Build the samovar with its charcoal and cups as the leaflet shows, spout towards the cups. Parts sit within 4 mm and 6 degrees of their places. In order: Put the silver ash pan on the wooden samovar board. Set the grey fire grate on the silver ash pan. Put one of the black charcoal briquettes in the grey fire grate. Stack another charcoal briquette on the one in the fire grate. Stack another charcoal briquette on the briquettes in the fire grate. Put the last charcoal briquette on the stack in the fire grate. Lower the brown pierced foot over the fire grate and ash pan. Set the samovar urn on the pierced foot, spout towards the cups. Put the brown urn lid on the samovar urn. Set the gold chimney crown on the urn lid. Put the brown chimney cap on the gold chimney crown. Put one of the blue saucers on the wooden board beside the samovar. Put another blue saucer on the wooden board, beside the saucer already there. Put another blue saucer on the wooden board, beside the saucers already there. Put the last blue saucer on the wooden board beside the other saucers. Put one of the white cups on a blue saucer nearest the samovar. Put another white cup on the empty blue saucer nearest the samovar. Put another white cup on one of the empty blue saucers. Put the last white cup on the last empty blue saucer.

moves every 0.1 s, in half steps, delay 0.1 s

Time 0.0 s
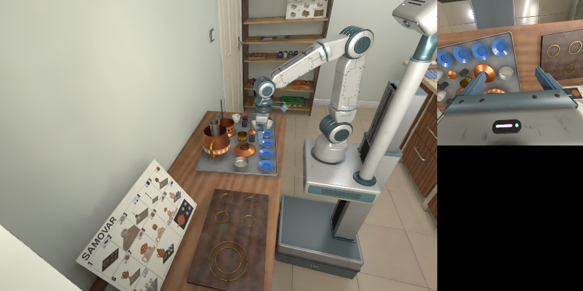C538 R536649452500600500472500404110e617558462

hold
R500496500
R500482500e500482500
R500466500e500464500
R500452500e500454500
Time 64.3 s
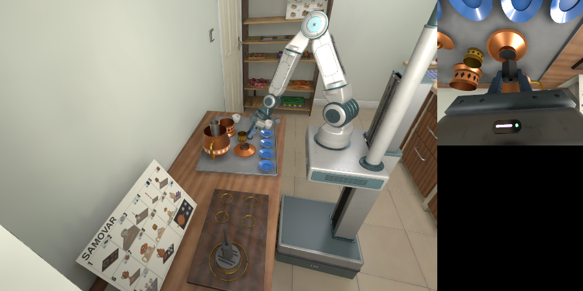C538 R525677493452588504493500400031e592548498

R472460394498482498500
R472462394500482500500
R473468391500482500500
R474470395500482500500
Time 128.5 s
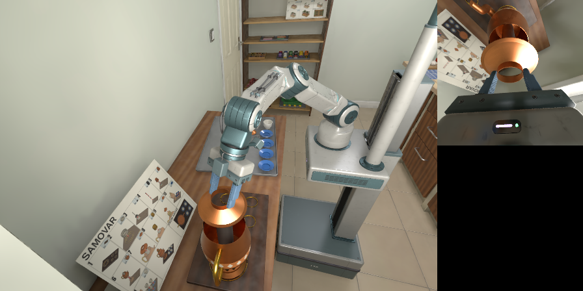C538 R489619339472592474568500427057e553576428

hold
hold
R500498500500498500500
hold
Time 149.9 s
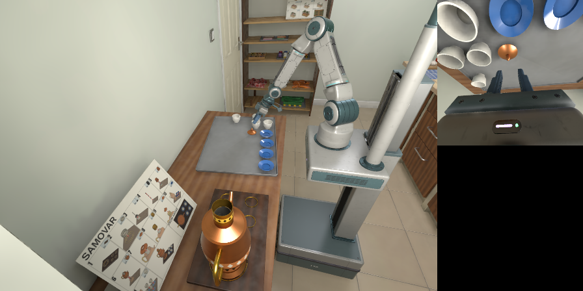C538 R539686542453588509478499402034e608557521

R496516499
R498506500
hold
hold
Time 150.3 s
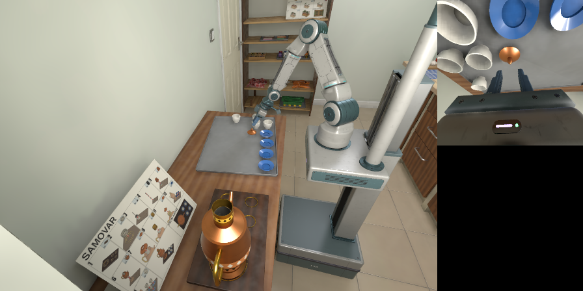C538 R538689543454588510478499402034e601559521

hold
hold
hold
R496518501
R492536502
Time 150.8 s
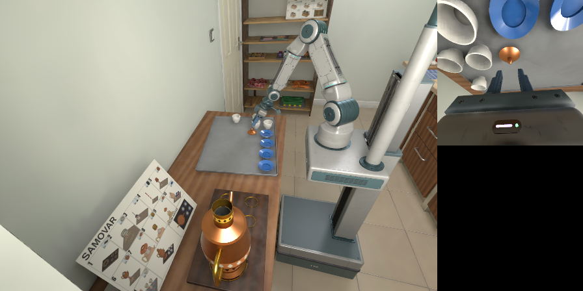C538 R538690543454588510478500402034e601559521

R488546502
R488544502
R490538502
R492528502
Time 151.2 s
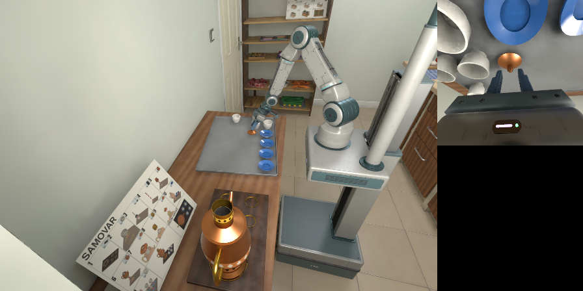C538 R536699543454588510478499402034e593564523

R496514501
hold
hold
R500500500500500502466
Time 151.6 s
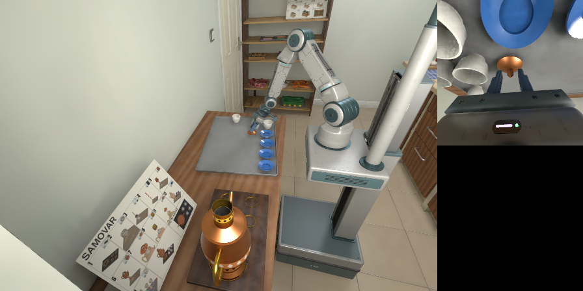C538 R535701543454588510478500402034e589567524

hold
R500500500500500500500
R500500500
hold
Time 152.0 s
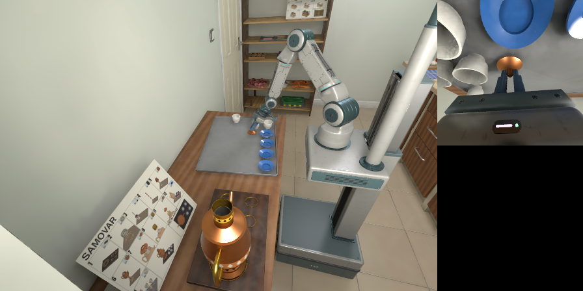C538 R535701543453588510478500402013e589567524

hold
R500476498
R498450490
R493432465500496500500
R486432431500490500500
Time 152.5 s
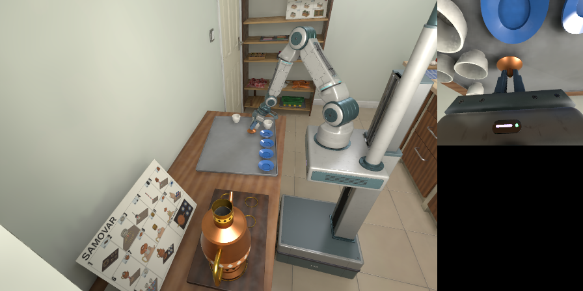C538 R535697543453588510478500402013e592563522

R477440409500486500500
R474450397500486500500
R473456393498486500500
R475456391498484500500
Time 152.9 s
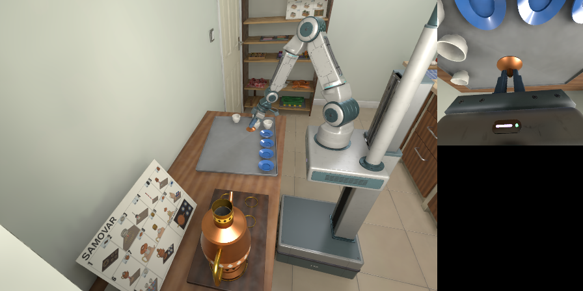C538 R531684526453588507486500401013e594553510

R475456391500484500500
R475456393500484500500
R473458393500484500500
R475456393498486500500
